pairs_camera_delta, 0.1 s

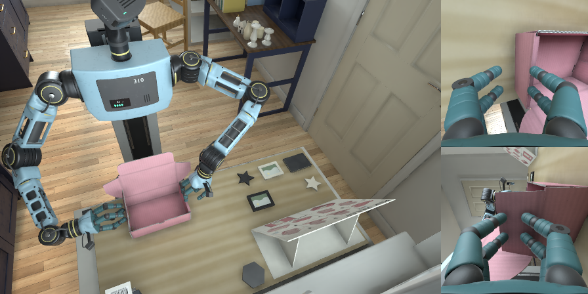R -354 234 975, 92 -27 27, -4 62 78, 21, tips 19 -19 131, 19 18 131, -19 18 131, -19 -18 131. L -113 188 1091, -39 68 62, -84 1 -54, 41, tips 19 30 130, 19 -27 131, -19 -27 131, -19 30 130. Base. Camera 1051, 8 -63 -77

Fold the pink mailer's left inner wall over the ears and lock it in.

R: position x=+1 y=+8 z=+10 rotation rx=-5.6 ry=-10.2 rz=+8.4 grip=+2 thumb thumb_x=+0 thumb_y=+0 thumb_z=+0 index index_x=+0 index_y=+2 index_z=+0 middle middle_x=+0 middle_y=+4 middle_z=+1 ring ring_x=+0 ring_y=+0 ring_z=+0 | L: position x=+0 y=+4 z=+7 rotation rx=+0.8 ry=+0.8 rz=-0.6 grip=-1 thumb thumb_x=+0 thumb_y=-2 thumb_z=+0 index index_x=+0 index_y=-1 index_z=+0 middle middle_x=+0 middle_y=-1 middle_z=+0 ring ring_x=+0 ring_y=-3 ring_z=+1 | base forward=+0 left=+0 turn_left=+0.0
